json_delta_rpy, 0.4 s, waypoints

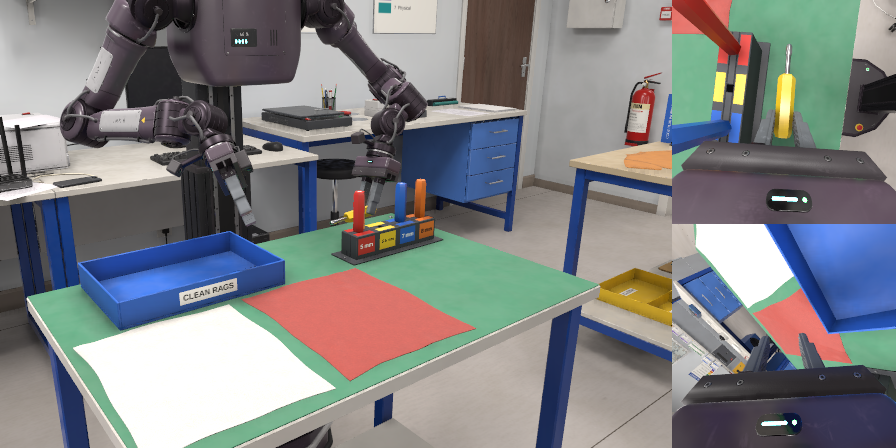R 474 -228 952, 71 0 -71, -61 50 -61, 42. L 360 151 869, 14 -41 -90, -99 -5 -13, 25. Base. Camera 1391 -730 1264, -76 58 -31, 61 79 1

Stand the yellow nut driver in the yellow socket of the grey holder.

{"right": {"position": {"x": -0.2, "y": 0.0, "z": 0.1}}, "left": {"position": {"x": 13.1, "y": -12.2, "z": 29.2}, "rotation": {"roll": 15.8, "pitch": -19.9, "yaw": -19.6}, "grip": 0.00}, "base": {"forward": -0.1, "left": -0.1, "turn_left": 0.0}}
